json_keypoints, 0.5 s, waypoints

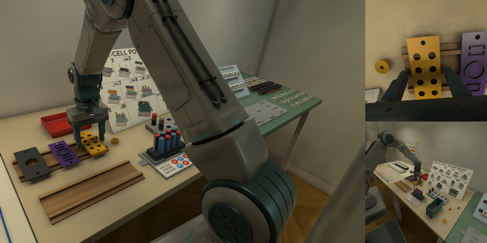R 593 85 829, 0 0 -100, -14 99 0, 65. Camera -66 250 1282, 68 -55 -48, -58 -81 12
{"arm": {"points": [592.6, 85.6, 949.4, 598.4, 43.3, 829.5, 586.7, 127.7, 829.4]}}

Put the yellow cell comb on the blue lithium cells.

{"arm": {"points": [592.8, 85.9, 954.9, 596.7, 56.8, 835.0, 588.7, 114.8, 834.9]}}
